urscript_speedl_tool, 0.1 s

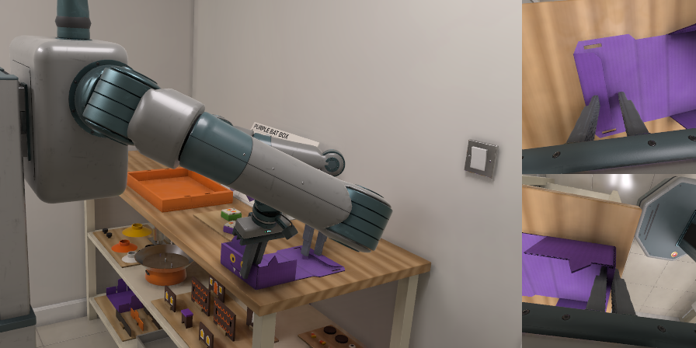R 1 588 1269, -19 94 28, -84 0 -55, 9. L 179 599 1452, -14 99 -9, -83 -17 -53, 37. Base. Camera 1482, 1 25 97, 100 -6 0

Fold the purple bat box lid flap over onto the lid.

speedl(in_tool([0.003, 0.004, 0.000, 0.00, 0.00, 0.00]), a=5) # right
rq_move(255) # right
speedl(in_tool([-0.001, -0.009, -0.078, 0.34, 0.03, 0.00]), a=5) # left
rq_move(138) # left
set_base([0.000, 0.000, 0.00])
